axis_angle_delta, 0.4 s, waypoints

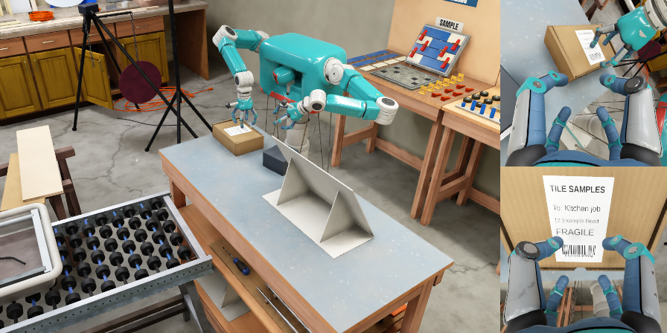R 429 45 96, 0 0 -100, -81 -59 0, 70, tips 0 -43 123, 41 0 123, 0 40 123, -41 0 122. L 389 237 167, 29 -74 -61, 15 -59 79, 59, tips 0 37 123, 36 0 123, 0 -36 123, -36 0 123. Base. Camera 1669 1507 1067, -55 -63 -54, -75 66 0

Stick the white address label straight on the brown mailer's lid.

right position: -2.6 -6.8 4.6; rotation: 0.40 0.91 -0.06 0.1; gripper: 6.7; thumb: 0.0 0.3 0.0; index: 0.0 0.0 0.0; middle: 0.0 0.0 0.0; ring: 0.1 0.0 0.1
left position: -0.1 0.0 0.0; rotation: 0.58 -0.81 0.04 0.1; gripper: 6.6; thumb: 0.0 0.3 0.0; index: 0.4 0.0 0.0; middle: 0.0 -0.4 0.0; ring: -0.3 0.0 0.0
base: 0.0 0.0 0.0
